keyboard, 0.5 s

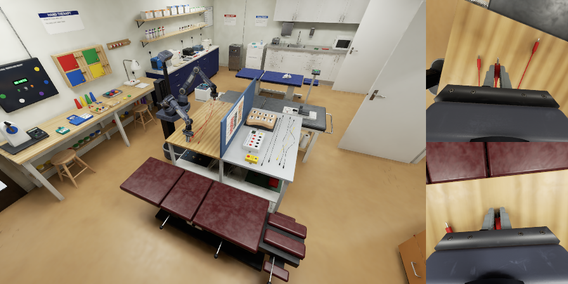R -304 1254 1510, -15 94 -31, -90 0 43, 13. L 7 1175 2359, 7 94 34, 98 0 -19, 11. Base. Camera 1270, -1 64 77, 100 2 0

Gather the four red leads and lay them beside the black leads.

R> a1 x13 L> x11
